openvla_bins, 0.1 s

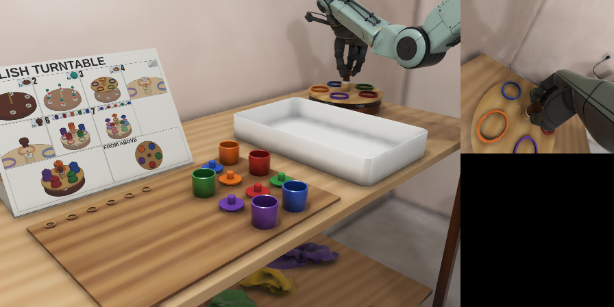R 389 -277 1488, 0 93 36, 81 -22 55, 22, tips 15 35 148, 32 74 149, 7 77 150, -14 51 68. Base. Camera 1245, -1 -92 -38

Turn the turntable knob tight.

128 128 128 129 130 129 17 128 128 128 128 128 128 128 128 128 128 128 128 128 128 128
